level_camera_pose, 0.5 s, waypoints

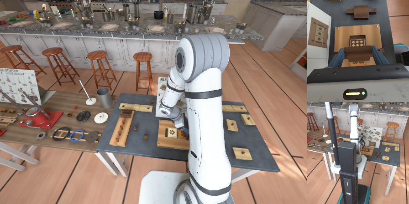R 212 644 407, 64 77 -6, -9 -1 -100, 69. Base. Camera 1563, 0 72 69, 100 0 0
R553661352564577494491499400069 B500500500

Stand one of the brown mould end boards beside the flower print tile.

R525662356583556491489500401060
